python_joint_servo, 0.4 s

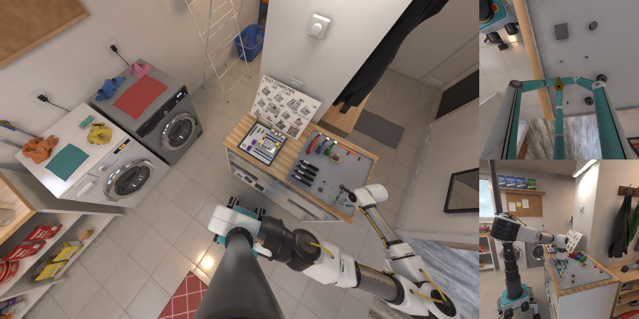R joints 63 95 -84 124 79 -71 83, 364 -505 44, 0 0 -100, 63 -78 0, 13, tips 0 -13 198, 11 5 199, -12 8 199. Torso joints 424. Base. Camera 33 9 1064, 34 14 -93, 37 -93 -1
arm.servo_j([1.100, 1.654, -1.462, 2.167, 1.378, -1.245, 1.444])
arm.gripper.move(0.013)
arm.move_thumb(0.000, -0.013, 0.198)
arm.move_index(0.011, 0.005, 0.199)
arm.move_middle(-0.012, 0.008, 0.199)
torso.move(0.424)
base.move(0.000, 0.000, 0.000)

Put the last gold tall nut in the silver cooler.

arm.servo_j([1.116, 1.665, -1.440, 2.181, 1.400, -1.276, 1.441])
arm.gripper.move(0.000)
arm.move_thumb(0.000, -0.001, 0.194)
arm.move_index(-0.006, -0.002, 0.192)
arm.move_middle(0.004, -0.002, 0.191)
